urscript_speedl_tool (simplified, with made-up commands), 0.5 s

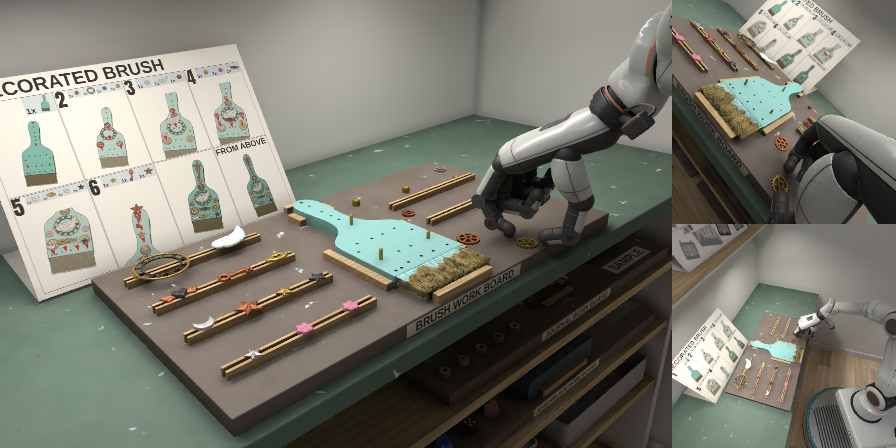R 245 378 761, -3 100 2, -85 -3 53, 15, tips 24 41 155, 24 92 156, 9 62 106, -14 57 94, -31 55 84. Base. Camera 1205, -2 41 91, 100 4 0

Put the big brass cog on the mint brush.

speedl(in_tool([0.001, 0.000, 0.012, 0.00, 0.00, 0.00]), a=5)
rq_move(229)
set_thumb([0.000, 0.004, 0.000])
set_index([0.000, -0.004, 0.000])
set_middle([0.000, 0.000, 0.000])
set_ring([0.000, 0.000, 0.000])
set_little([0.000, 0.000, 0.000])
set_base([0.000, 0.000, 0.000])
